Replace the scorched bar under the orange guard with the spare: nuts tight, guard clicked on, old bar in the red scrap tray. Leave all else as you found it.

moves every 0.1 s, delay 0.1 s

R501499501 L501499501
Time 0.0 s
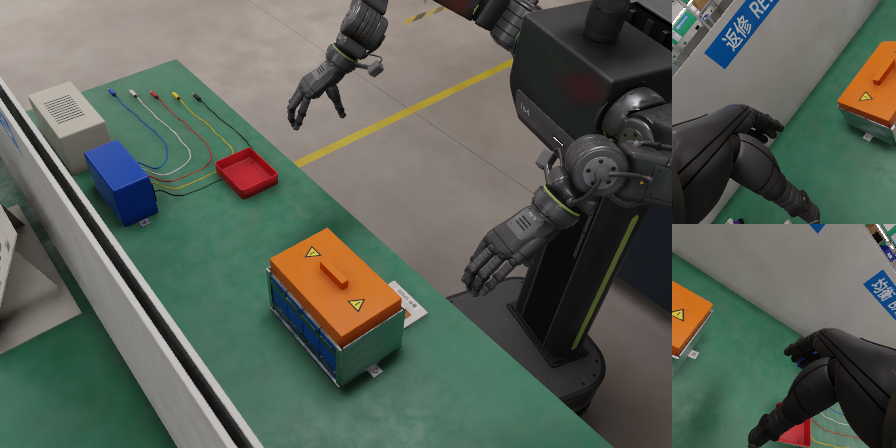C545 R492680509500600500407500464080t513490603i518589604m503590605r489590602l476588586e533631592 L559667399500600500593500536081t513510603i518411604m503410605r489410602l476412586e656631394

B503497504
B511489513
B522479526
B532470538
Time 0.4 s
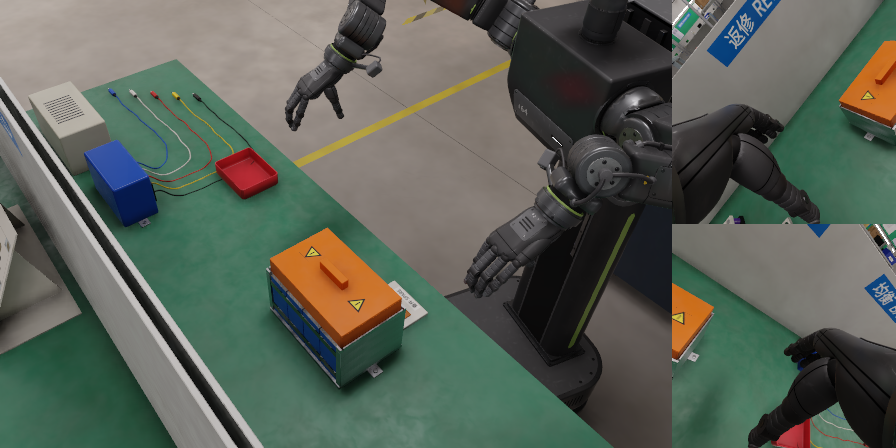C545 R489679506500600500408500460080t513490603i518589604m503590605r489590602l476588586e524631590 L560667398500600501592500540081t513510603i518411604m503410605r489410602l476412586e654630398

B539463546
B543460550
B543460550
B540463547
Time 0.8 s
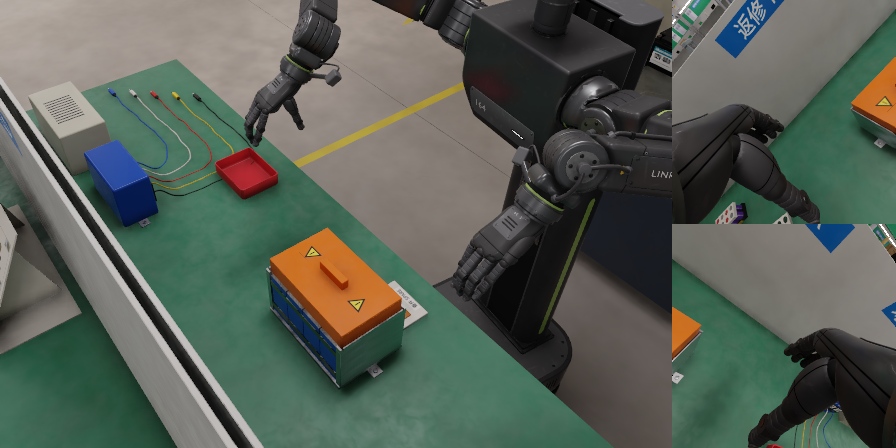C545 R467680494501600500415501448080t513490603i518589604m503590605r489590602l476588586e493631582 L553667398500600500585500552081t513510603i518411604m503410605r489410602l476412586e649631410

B534468540
B525476530
B514486517
hold
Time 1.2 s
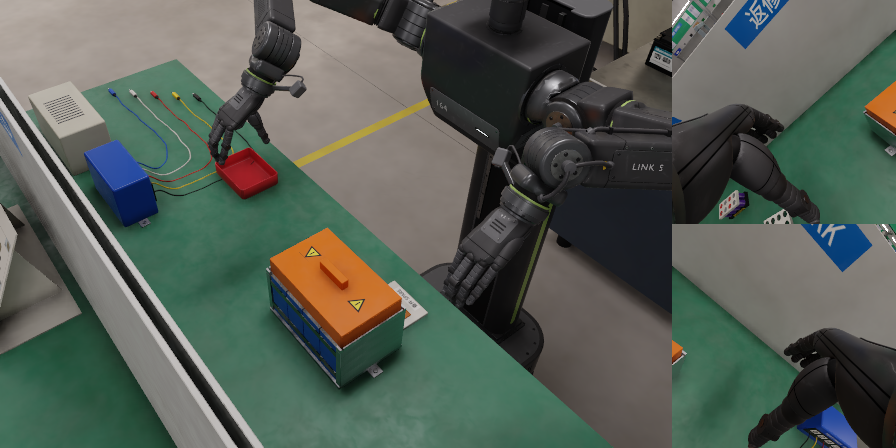C545 R456681484501600500420501440080t513490603i518589604m503590605r489590602l476588586e473630575 L550667396500600500580499560081t513510603i518411604m503410605r489410602l476412586e645631418

hold
hold
hold
hold
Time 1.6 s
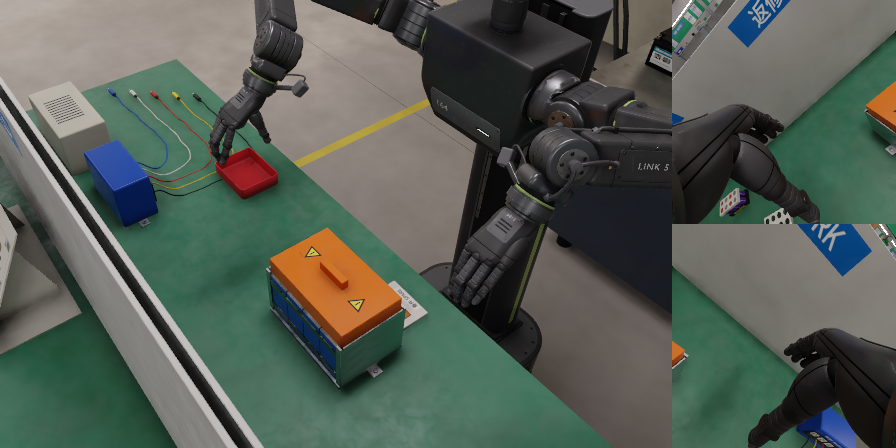C545 R458680484500600500420500440080t513490603i518589604m503590605r489590602l476588586e473631575 L552667396500600500580500560081t513510603i518411604m503410605r489410602l476412586e645631418

hold
hold
hold
hold
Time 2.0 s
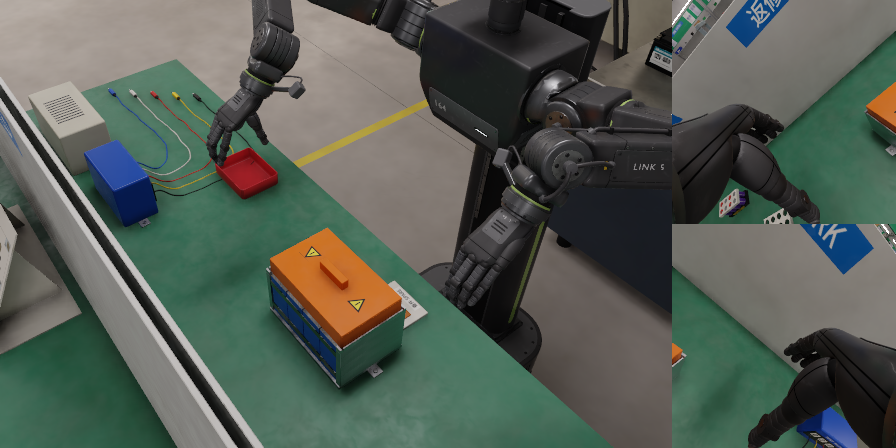C545 R457680484500600500420500440080t513490603i518589604m503590605r489590602l476588586e473631575 L551667396500600500580500560081t513510603i518411604m503410605r489410602l476412586e645631418

hold
hold
hold
Lr500501500
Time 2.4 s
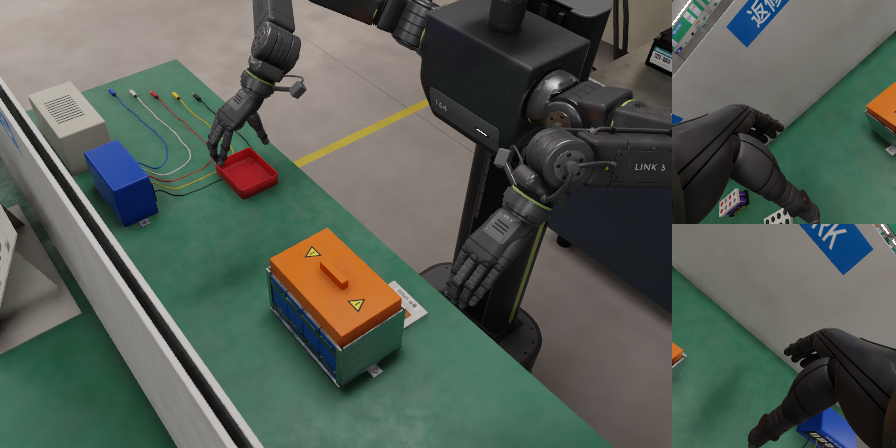C545 R457680484500600500420500440080t513490603i518589604m503590605r489590602l476588586e473631575 L551667396500600500580500560081t513510603i518411604m503410605r489410602l476412586e645631418

Li501500500r500515501l500505502
Li502500500m501500500r500540492l503528506
Lm502500500r502553468l506550491
Lr502539454l506548467
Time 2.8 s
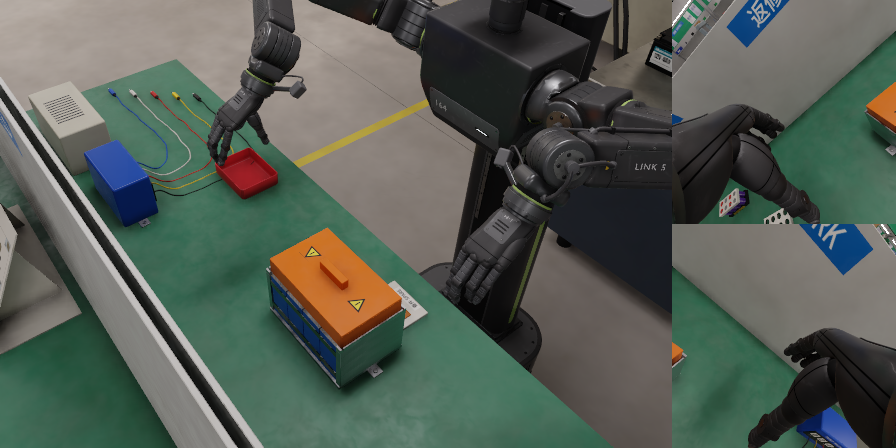C545 R457680484500600500420500440080t513490603i518589604m503590605r489590602l476588586e473631575 L551667396500600500580500560081t513510603i519411604m504410605r490450594l480440591e645631418

Ll502528461
Ll501505473
Ll500499492
Lr500500498l501500498
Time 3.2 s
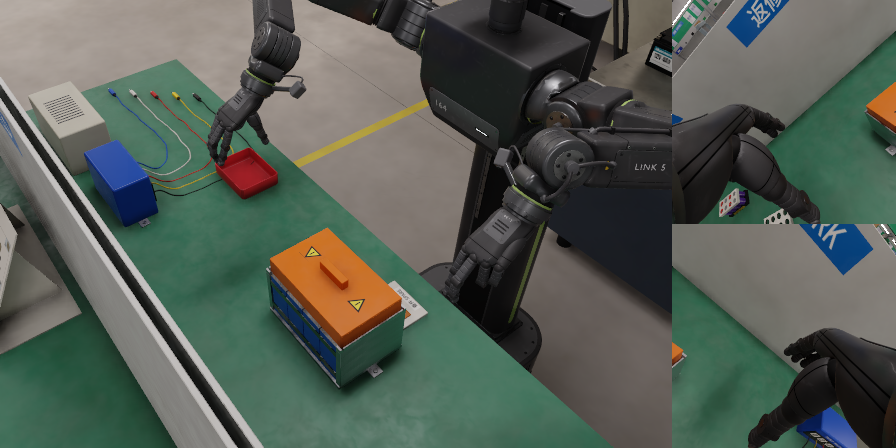C545 R457680484500600500420500440080t513490603i518589604m503590605r489590602l476588586e473631575 L551667396500600500580500560081t513511603i520411604m505410605r491466557l482468552e645631418

Ri499500500m500496500r500499500 Ll501500498
Ri498500500m500476497r500485501l500495502 Ll501500498
Ri496500500m501455480r501459492l503472506
Ri496500500m502455466r502447467l506450491
Rm501472462r502462457l506452467
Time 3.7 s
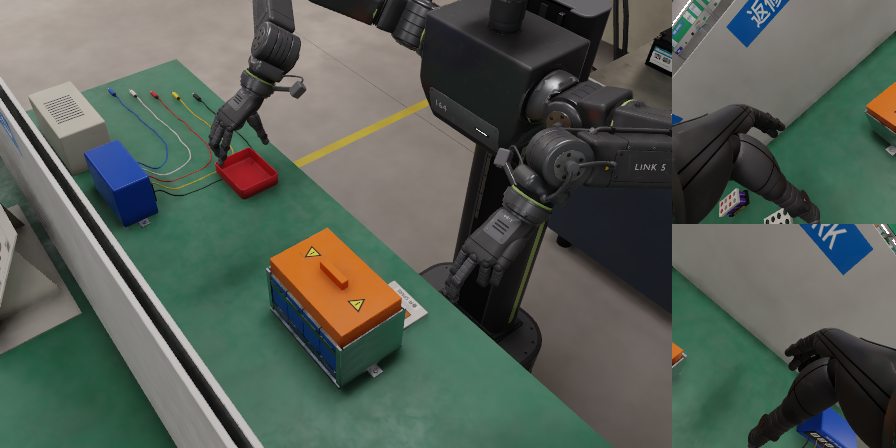C545 R457680484500600500420500440069t513490603i515589604m504554595r490561600l478571591e473631575 L551667396500600500580500560081t513511603i520411604m505410605r491466555l482468551e645631418

Rr501484466l502473462
Rl501494474
Rm500499497r500499494l501501490
Rr500500498l500501497
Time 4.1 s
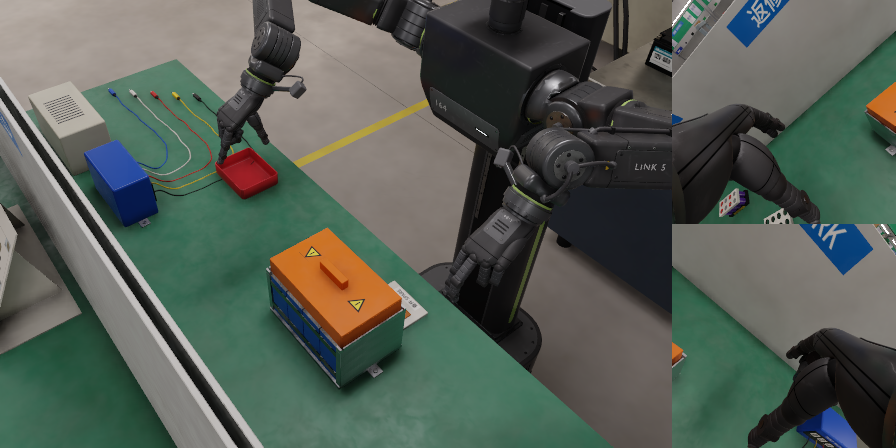C545 R457680484500600500420500440060t513489603i513588604m505537563r491533560l482532553e473631575 L551667396500600500580500560081t513511603i520411604m505410605r491466555l482468551e645631418

Rr500500498l500501498 L502500501
Rr500500498l500500498 L504502499501498501500
L506505496503495503500e505508500
L509509493506492505500e508514500
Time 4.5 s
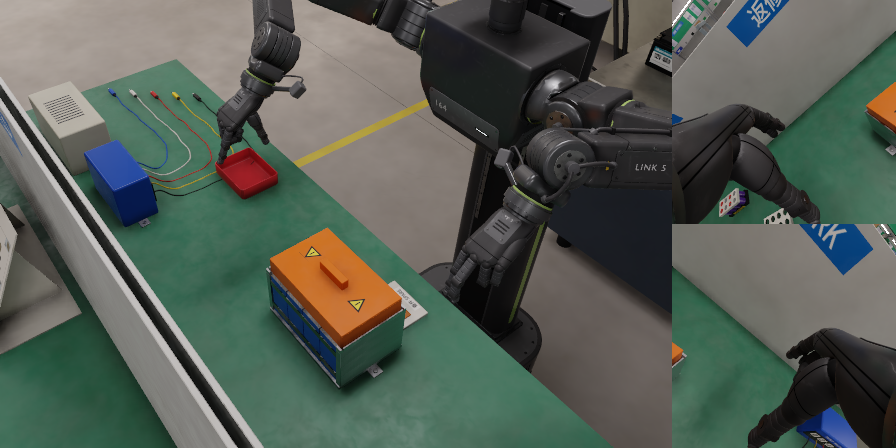C545 R457680484500600500420500440060t513489603i513588604m505536563r491533557l482533550e473631575 L552668396500600501579500561081t513511603i520411604m505410605r491466555l482468551e646633417

L511514491508490507500e510523499
L511520491511488508500e512531498
Rr500501499 L507526493514488509500e509538496
L500531497516488510500e504542494
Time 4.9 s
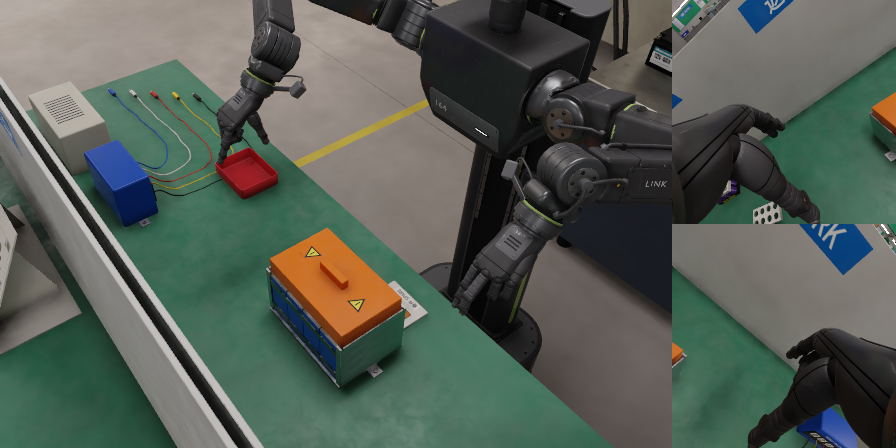C545 R457680484500600500420500440060t513489603i513588604m505536563r491533556l482533550e473631575 L554673393492599510572499569081t513511603i520411604m505410605r491466555l482468551e650642417

L490536503518489511500e497548490
Re500500499 L478538512520491510500e488553488
L464539523520495509500e477557484
L450536535519499508500e463554481
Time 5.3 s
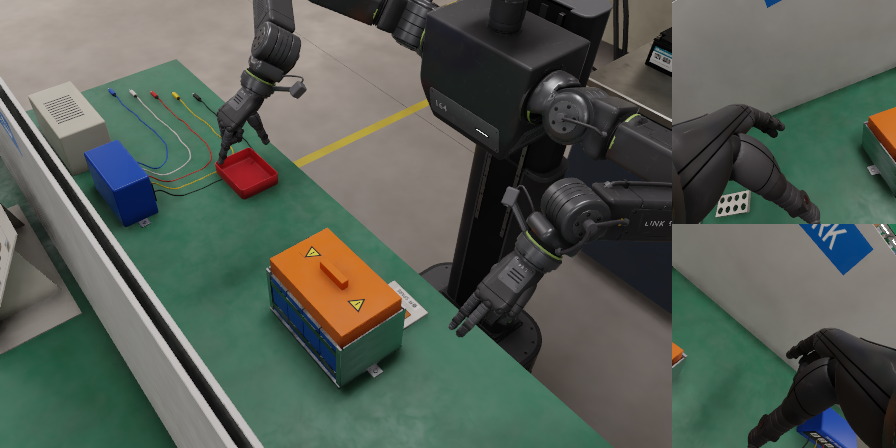C545 R457680484500600500420500440060t513489603i513588604m505536563r491534555l482533550e473631575 L551684394478593528564492576081t513511603i520411604m505410605r491466555l482468551e648657414

L437531547517504506500e447545478
L428524558514507504500e437535478
L425516568510511501500e428519478
L427510575505513499500e421504481
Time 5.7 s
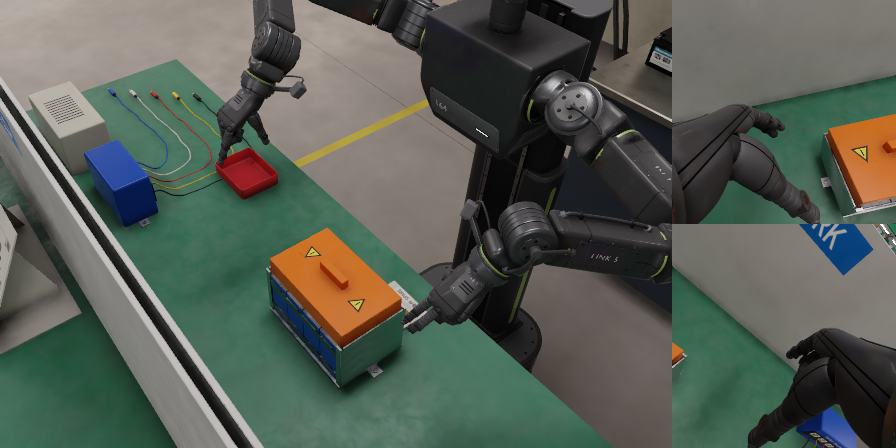C545 R457680484500600500420500440060t513489603i513588604m505536563r491534555l482533550e473631575 L531693409474585546567482572081t513511603i520411604m505410605r491466555l482468551e630670407

L433506577499514496500e417489485
L443504574493513494500e419474490
L453503566487512493500e423462496
Re500500499 L464503555482510493500e430451502
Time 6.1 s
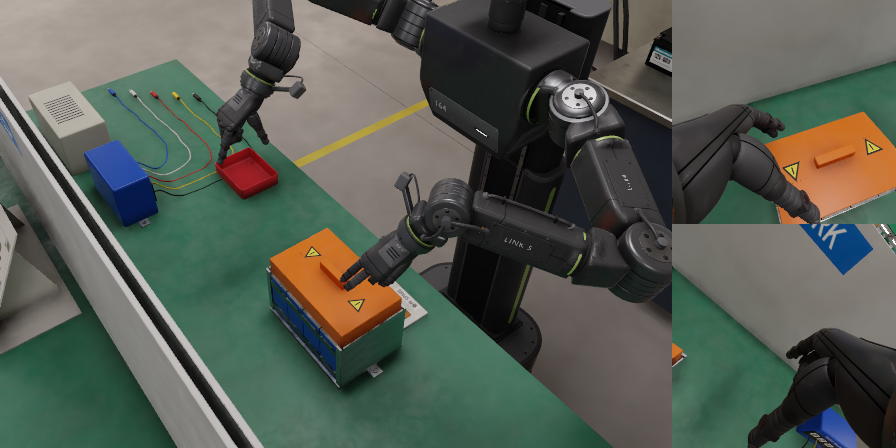C545 R457680484500600500420500440060t513489603i513588604m505536563r491534555l482533550e473630575 L511696432485586549576479561081t513511603i520411604m505410605r491466555l482468551e604664403

L473504541479508493500e439444508
L481504527477506493500e448442513
L487503514476504494500e457442517
L492501503477501495500e466446519
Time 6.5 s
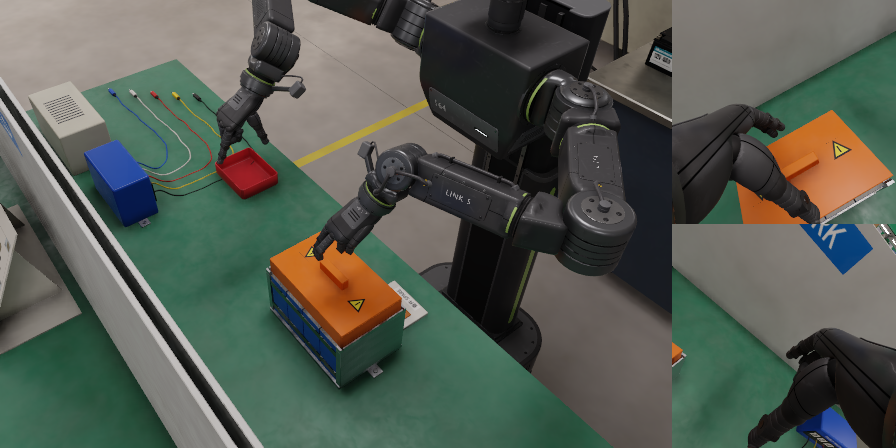C545 R457680484500600500420500440060t513489603i513588604m505536563r491534555l482533550e473630575 L502698445496595529580486558081t513511603i520411604m505410605r491466555l482468551e587647407

L495499496478500496500e473454519
L497497492481499497500e479462518
L499497491485499498500e485471515
L500497492490499499500e492480510
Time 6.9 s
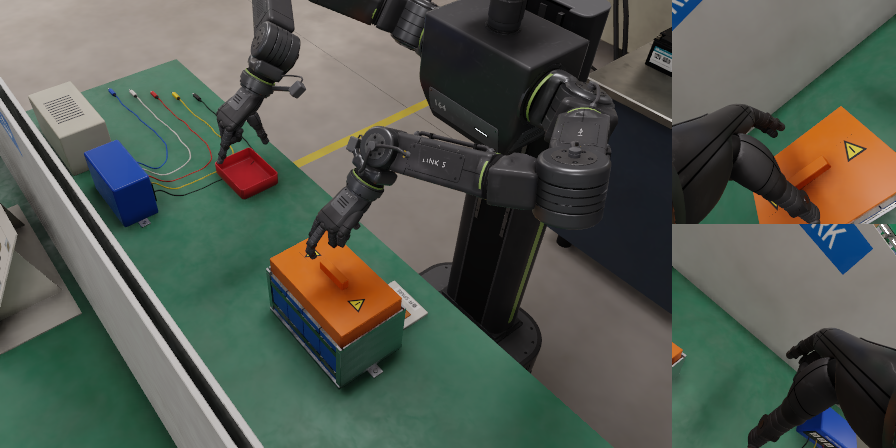C545 R457680484500600500420500440060t513489603i513588604m505536563r491534555l482533550e473630575 L500698443500600507580496560081t513511603i520411604m505410605r491466555l482468551e579634412

Le496489506
hold
hold
hold
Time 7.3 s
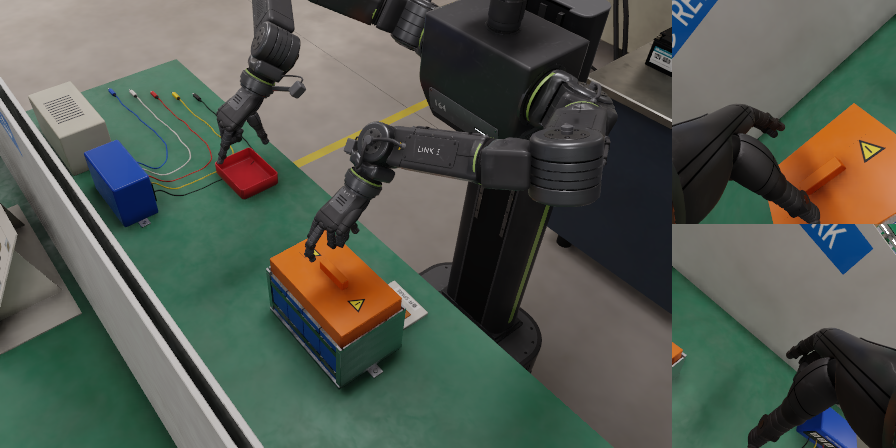C545 R457680484500600500420500440060t513489603i513588604m505536563r491534555l482533550e473630575 L500698441500600500580500561081t513511603i520411604m505410605r491466555l482468551e579631414

hold
hold
L502499501
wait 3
R501503510t500502501i500498501 L502508501t500498500i500504501m500502500
R500508521t500507501i500493501 L502517500499500501500t500493501i500510501m500507500
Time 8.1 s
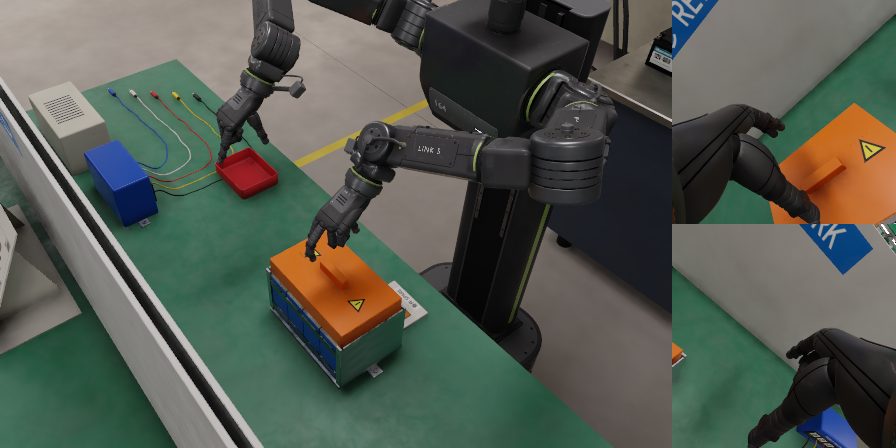C545 R457680485500600500420500440059t513490603i513587604m505536563r491534555l482533550e473631575 L500698441500600500580500561081t513510603i520412605m505411605r491466555l482468551e579631414

R498514536t500512501i500488501 L502529501t500488501i500514501m500512500
R497518547t500512501i500488500 L502535501t500485501i500512500m500512500
R496522555500499500500i500489500 L502538501t500487500i500511500m500512500e490519498
R496524558t500504499i500489500 L502536501t500488500i500511500m500512500
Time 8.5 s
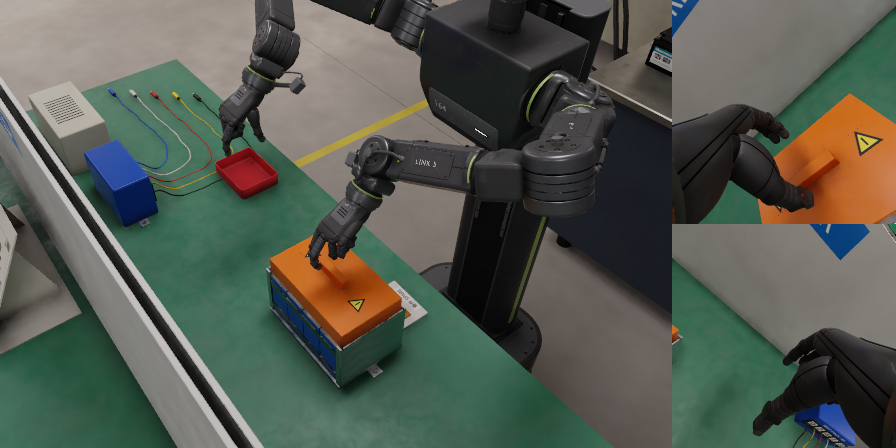C545 R456685498500600500420500440039t513503606i513573605m505536563r491534555l482533550e475636588 L500708441500600499580500561056t513495605i520428605m505425605r491466555l482468551e576636413

R497523556t500503498i500489500 L501530501t500494500i500505500m500512500
R498521552t500508499i500496500 L501524500t500494500i500505500m500505500
R498518544t500510500i500496500 L501518500t500496500m500504500
R499514535t499500500 L502512499t500501500i500501500m500501500
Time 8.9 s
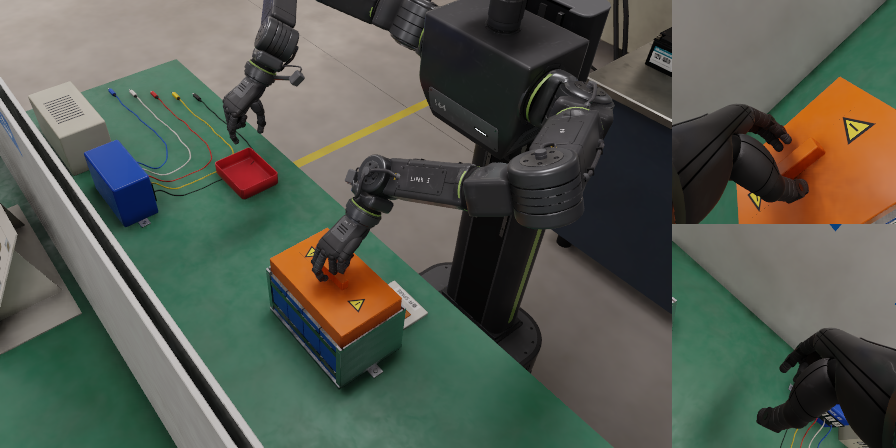C545 R454692514500600500421500439028t513510604i513564606m505536563r491534555l482533550e480645605 L500716442500600499580501561040t513487605i520435606m505434605r491466555l482468551e574641413

R500509522t500512499i501483497m500500498r500500499l500500499 L502507499t501489498i500506499m500507498r500500499l500499499
R501504512t500501500i500499500m500500499r500500501l501500500 Lt500499500i500501500m500501500r501500500
Rt500505500 L501501500t500491499i500505499m500504499r500500499
R501500501m500500501r500500501l500500501 Lt499503501i500498500m500498501r500500501
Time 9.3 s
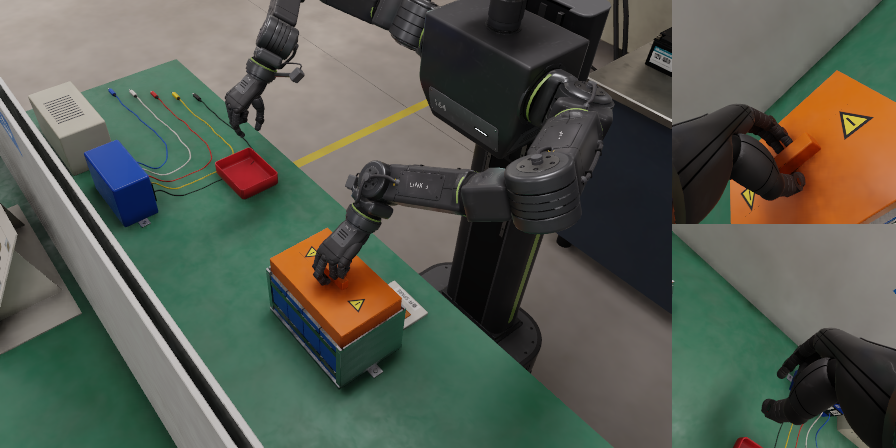C545 R454695520500600500421500439020t513515604i513559605m505536562r491534556l482533550e483648610 L500718441500600499579501561031t513482604i520438605m505438605r492466555l482467550e574642413

Ri499503500
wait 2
Lm500499500
R502499500
R502498500
hold
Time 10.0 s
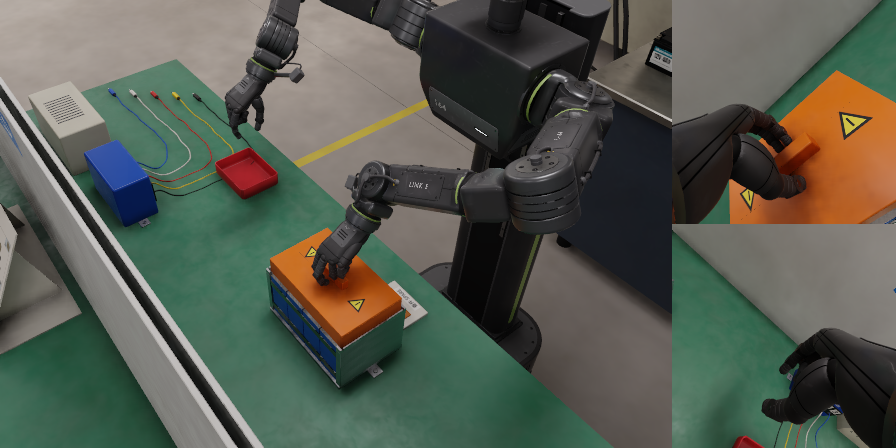C545 R454695520500600500420500439020t513516605i513562605m505536562r492534556l482533550e483648610 L500718442500600499580501561035t512485605i520437605m505436605r492466556l482467550e573642413

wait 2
Lt500496500i500502500m500503500
Lt500494500i500504500m500505500
Li500504500m500505500
Lt500495500i500504500m500505500
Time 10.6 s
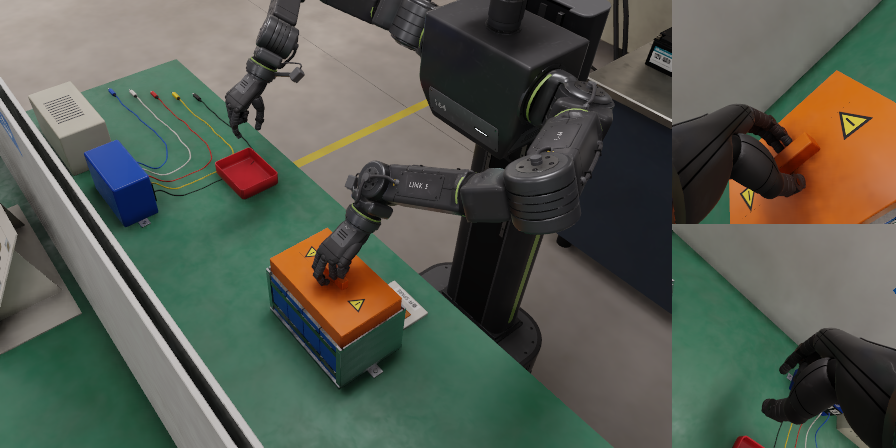C545 R454695520500600500420500439020t513516605i513562605m505536562r492534556l482533550e483648610 L500718442500600499580501561029t512481605i520439605m505440605r492466556l482467550e573642413

Lt500495500i500504500m500505500
Lt500495500i500504500m500505500
Lt500495500i500504500m500505500
Lt500495500i500504500m500505500
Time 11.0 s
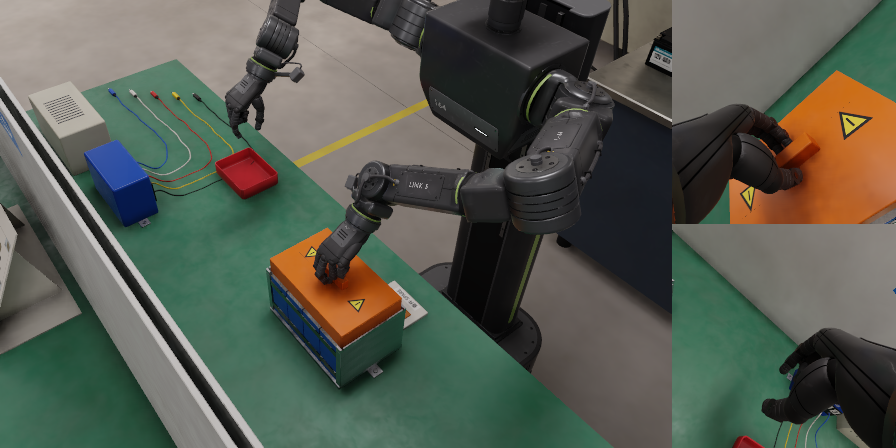C545 R454695520500600500420500439020t513516605i513562605m505536562r492534556l482533550e483648610 L500718442500600499580501561018t513475605i520444605m505445605r492466556l482467550e573642413

Lt500495500i500504500m500501500
Lt500499499i500504500
Lt501490497i500504499m500506498r500500499
Lt504470486i498513495m499516493r500500498l500500499
Lt507457471i497522489m498524486r500500497l500500498
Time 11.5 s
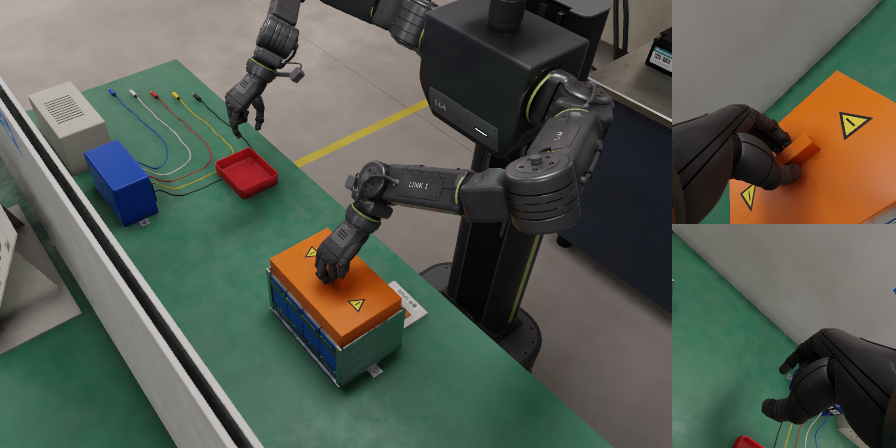C545 R454695520500600500420500439020t513516605i513562605m505536562r492534556l482533550e483648610 L500718442500600499580501561011t513471604i520448605m505448606r492466555l482467549e573642413

Lt508454465i496524487m498525484
Li497525487m498526484r500500498l501500498
L502497499r500500498l501499498
L501494500r500500498
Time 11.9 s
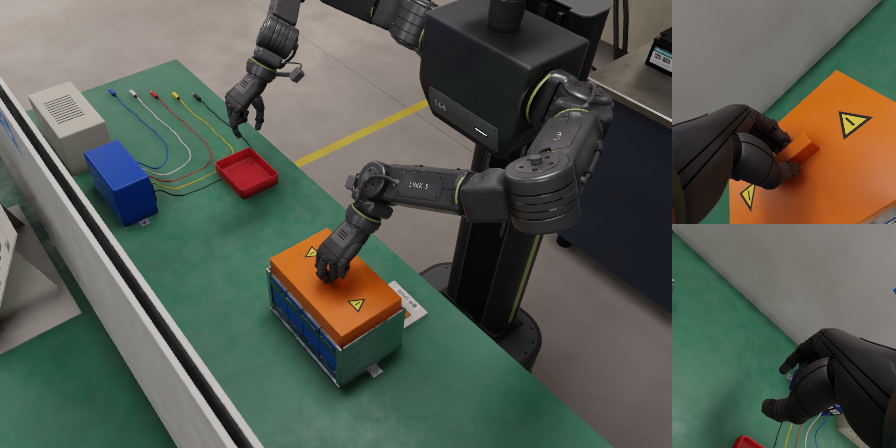C545 R454695520500600500420500439020t513516605i513562605m505536562r492534556l482533550e483648610 L500718442500600499579501561009t513470604i520448605m506448605r492466552l482466547e573642413

L501492500i496524488r500500498l500500498
L501490500
L501487500r500500498l500500498
L502486500
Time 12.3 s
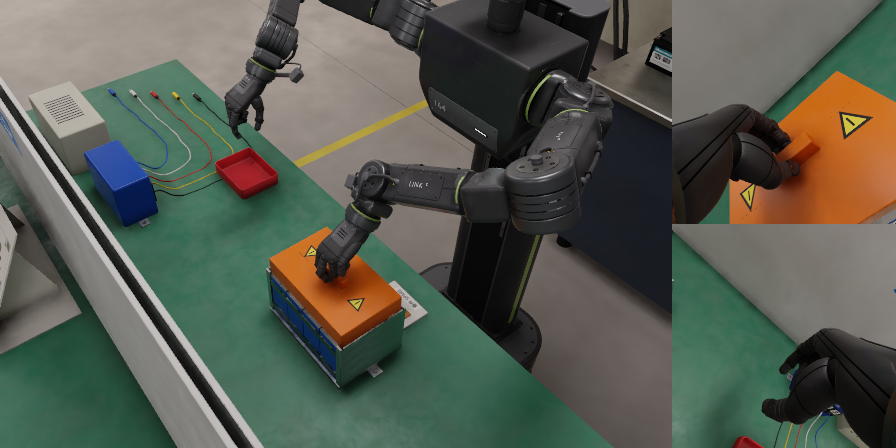C545 R454695520500600500420500439020t513516605i513562605m505536562r492534556l482533550e483648610 L500716441500600499580501561009t513470604i519448605m506448605r492467550l482466545e574641413

L502486500
L501483500i497525487r500499498l500499499
L501479500e504486502
L501475500
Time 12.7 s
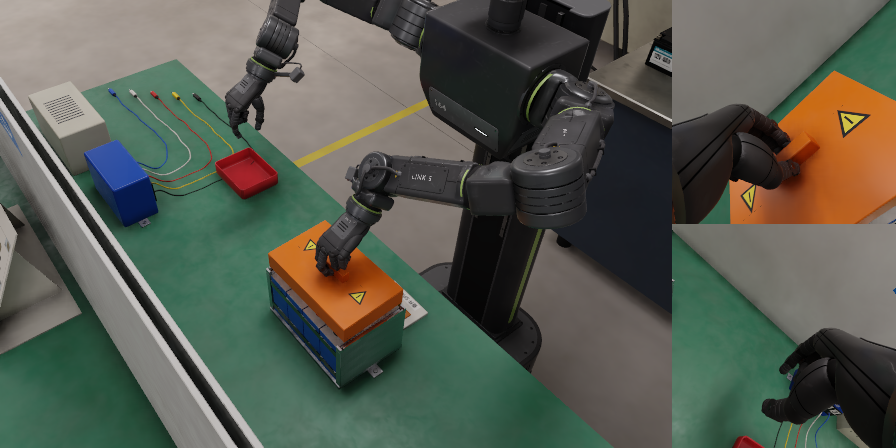C545 R454695520500600500420500439020t513516605i513562605m505536562r492534556l482533550e483648610 L500711441500600499580501561009t513470604i520448605m506448605r492466548l482465544e575639413

L502474501
L502475501
L502482500
Lr500499499l500500499
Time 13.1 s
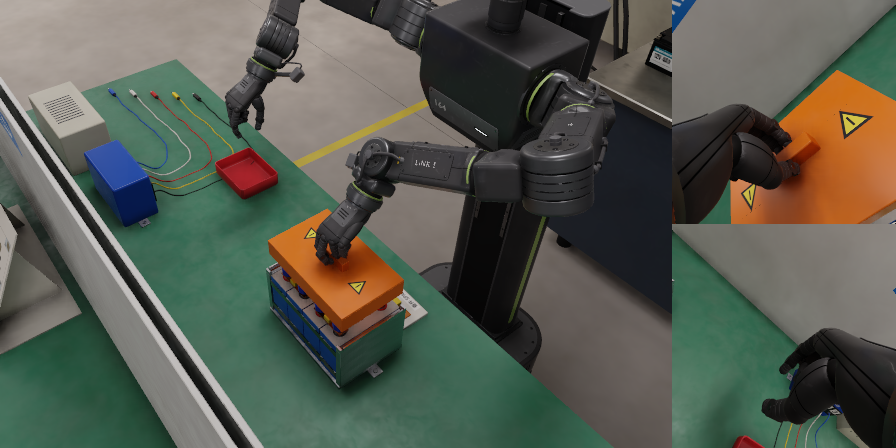C545 R454695520500600500420500439020t513516605i513562605m505536562r491534556l482533550e483648610 L500704442499600499580501561009t513470604i520448605m506448605r492466548l482465543e577634413

hold
L501498500
hold
hold
L509498490
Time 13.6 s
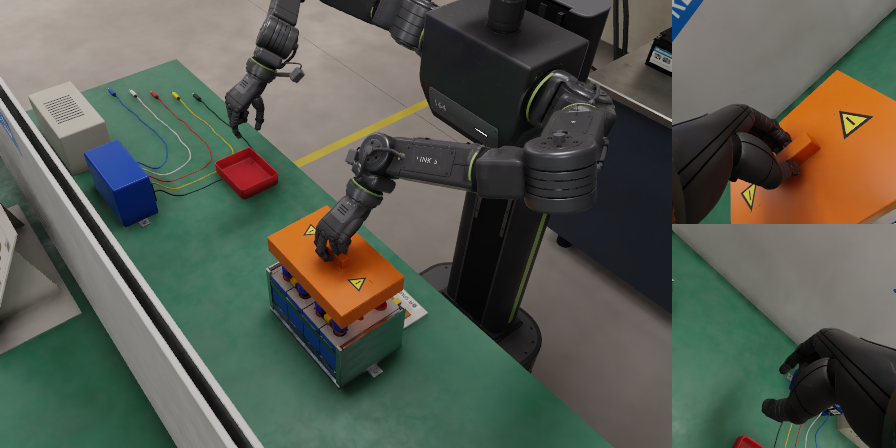C545 R454695520500600500420500439020t513516605i513562605m505536562r492534556l482533550e483648610 L500703442500600500580501561009t513470604i520448605m506448605r492465547l482465542e577634413

L517498479501500500500
R502499500 L528498465e540502485
L537498455e552504484
L542498449e560505485
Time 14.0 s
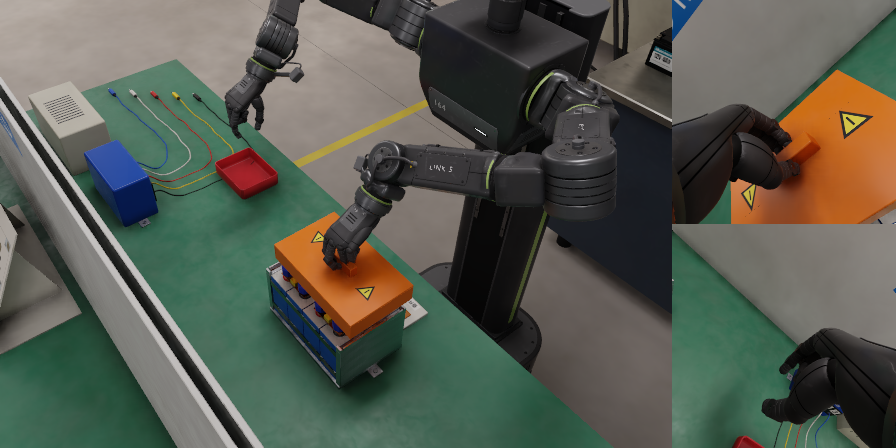C545 R454695520500600500420500439020t513516605i513562605m505536562r492534556l482533550e483648610 L507703433500600500580500561009t513470604i520448605m506448605r492465547l482465542e588634409

L545499445
L546499443
L547499443e568523494
L547499443e565525499
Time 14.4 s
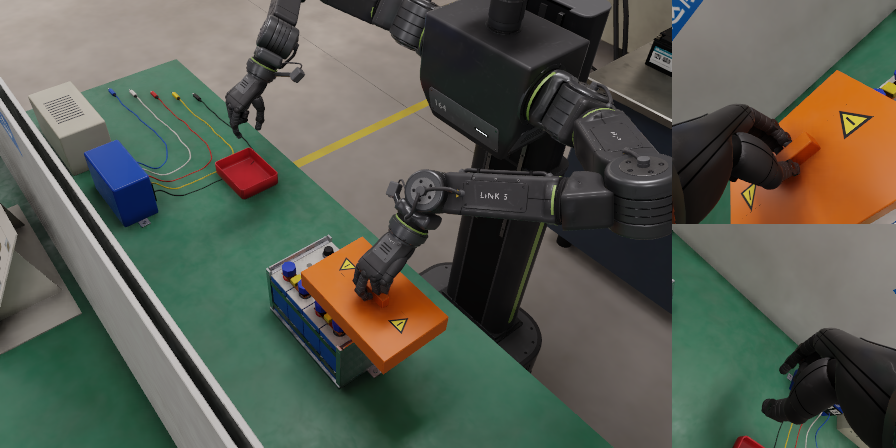C545 R454695520500600500420500439020t513516605i513562605m505536562r492534556l482533550e483648610 L520703415499600501580500561009t513470604i520448605m506448605r492465547l482465542e609639405

L547500443
L547501443
L545505444
L539521452
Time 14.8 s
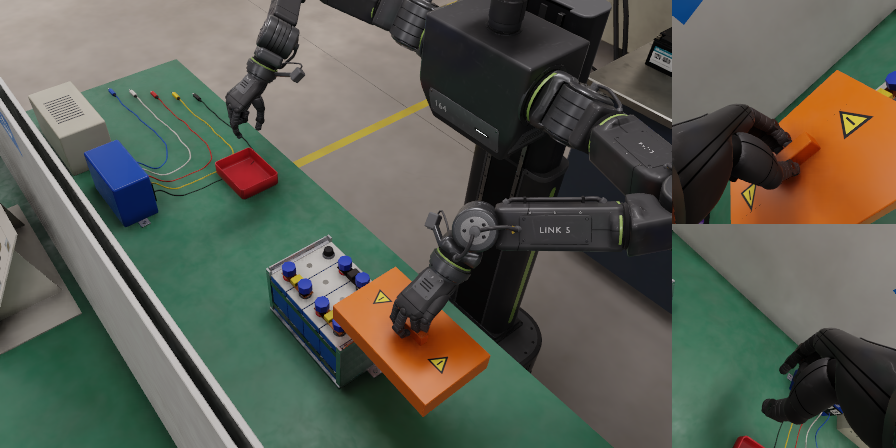C545 R455695520500600500420500439020t513516605i513562605m505536562r492534556l482533550e483649610 L535703397499600501580500560009t513470604i520448605m506448605r492465547l482465542e629647406

L531539463499499499500
L521556475
L514565484e498520497
L509568491
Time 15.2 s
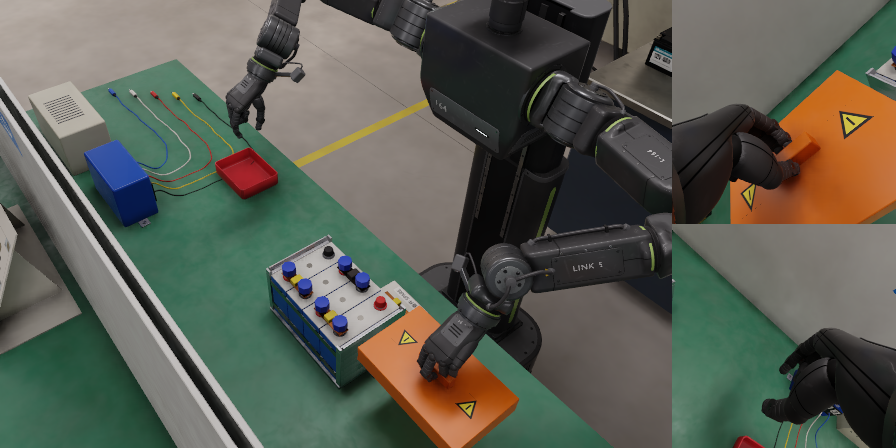C545 R455695520500600500420500439020t513516605i513562605m505536562r492534556l482533550e483649610 L542718386500600500579500561009t513470604i520448605m506448605r492465547l482465542e633653407

L506568496
L503562499
L501554501
L501543502
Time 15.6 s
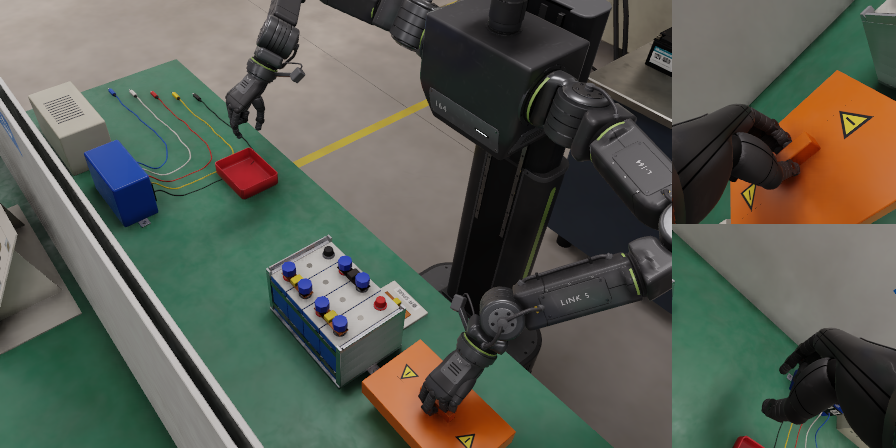C545 R455695520500600500420500439020t513516605i513562605m505536562r492534556l482533550e483649610 L544739384500600500579500561009t513470604i520448605m506448605r492465547l482465542e629659406

L500532503
L500522502
L500513502
L500507501
